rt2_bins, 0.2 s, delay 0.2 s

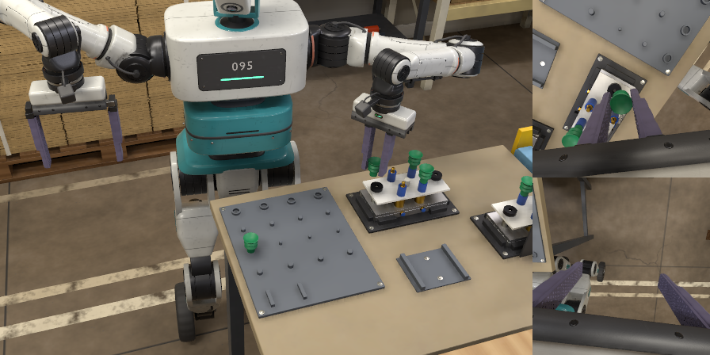R 370 -348 256, 0 0 -100, 0 -100 0, 128. L 332 280 124, 1 -1 -100, -71 -71 0, 32. Base. Camera 1365 -159 991, -76 14 -64, 17 99 1

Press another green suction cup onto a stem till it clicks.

0 128 128 128 128 128 128 0 124 139 123 128 128 128 254 128 128 128
